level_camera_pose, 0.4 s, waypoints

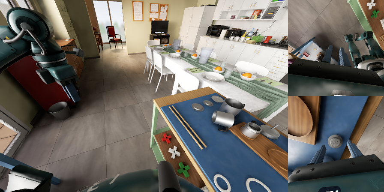R 783 446 18, -2 100 0, 66 1 75, 68. L -257 220 273, -1 100 -1, 82 0 -57, 23. Base. Head 11 39. Camera 1315, 0 62 78, 100 0 0
R696612254498600500566501575068 L436555318499600499582500443023 B500500500 E500500

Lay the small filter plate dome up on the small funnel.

R695617254498600501566500575068
